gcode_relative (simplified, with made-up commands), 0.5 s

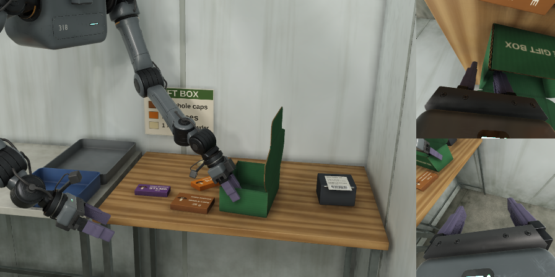R 511 -368 154, 59 59 -54, 74 -67 8, 94. L 613 134 70, 55 15 -82, -26 97 0, 38. Base. Camera 1314 -1170 766, -50 80 -32, 85 53 1

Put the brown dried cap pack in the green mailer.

T2 G91 G1 X-16.9 Y-4.5 Z25.7
